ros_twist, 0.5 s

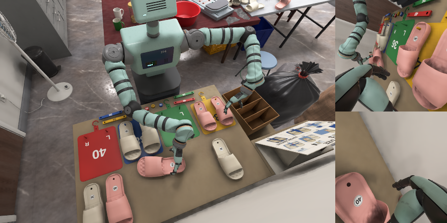R 640 -97 901, -7 -43 -90, 97 -22 3, 81, tips 13 -19 99, 17 94 102, 4 97 100. L 479 340 928, 42 0 -91, -1 100 -1, 81, tips 13 15 101, 18 -93 102, 4 -94 103. Base. Camera 804 -174 1715, -48 16 -86, 31 95 0

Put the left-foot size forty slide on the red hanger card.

right_twist: {linear: {x: 0.000, y: 0.003, z: 0.000}, angular: {x: 0.00, y: 0.00, z: 0.00}}
right_gripper: {position: 0.081}
right_thumb: {thumb_x: 0.000, thumb_y: 0.000, thumb_z: 0.000}
right_index: {index_x: 0.000, index_y: 0.000, index_z: 0.000}
right_middle: {middle_x: 0.000, middle_y: 0.000, middle_z: 0.000}
left_twist: {linear: {x: 0.000, y: 0.004, z: -0.001}, angular: {x: -0.01, y: 0.00, z: 0.00}}
left_gripper: {position: 0.081}
left_thumb: {thumb_x: 0.000, thumb_y: 0.000, thumb_z: 0.000}
left_index: {index_x: 0.000, index_y: 0.000, index_z: 0.000}
left_middle: {middle_x: 0.000, middle_y: 0.000, middle_z: 0.000}
cmd_vel: {linear: {x: 0.000, y: 0.001}, angular: {z: 0.001}}
